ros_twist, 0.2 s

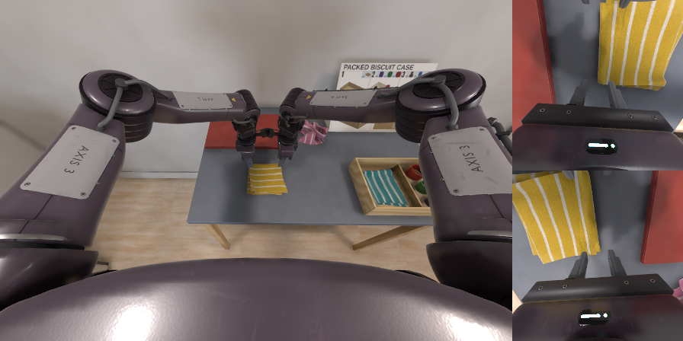R 571 -104 43, 0 7 -100, 100 0 0, 38. L 570 24 43, 0 -7 -100, -100 0 0, 38. Base. Head 0 56. Camera 128 -1 626, 55 0 -83, 0 -100 0

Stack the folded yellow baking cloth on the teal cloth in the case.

right_twist: {linear: {x: -0.003, y: -0.004, z: -0.050}, angular: {x: 0.00, y: 0.00, z: 0.00}}
right_gripper: {position: 0.038}
left_twist: {linear: {x: -0.007, y: -0.011, z: -0.044}, angular: {x: 0.00, y: 0.00, z: 0.00}}
left_gripper: {position: 0.038}
cmd_vel: {linear: {x: 0.000, y: 0.000}, angular: {z: 0.00}}
head: {pan: 0.00, tilt: 0.00}
